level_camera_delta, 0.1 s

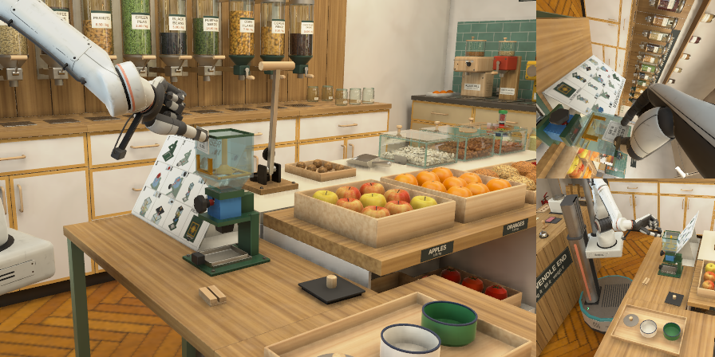R -166 191 1275, 70 43 56, -58 -12 81, 16, tips 21 38 177, 23 86 179, 10 64 89, -15 61 79, -31 60 72. Base. Camera 515, 0 23 97, 100 -1 0

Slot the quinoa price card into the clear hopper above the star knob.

R504505502500500500485t500511498i501489497m500500500r500501500l501500500
